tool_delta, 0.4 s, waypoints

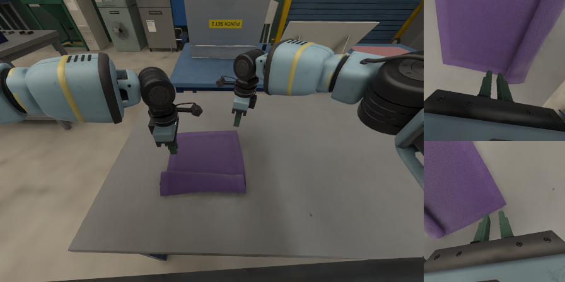R 97 382 445, -4 100 2, 26 0 97, 20. L -122 378 308, 0 100 0, 5 0 -100, 12. Base. Head -3 48. Camera 472, 0 74 67, 100 0 0

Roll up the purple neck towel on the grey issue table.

R523496492501493463500 L500500500 B500500500
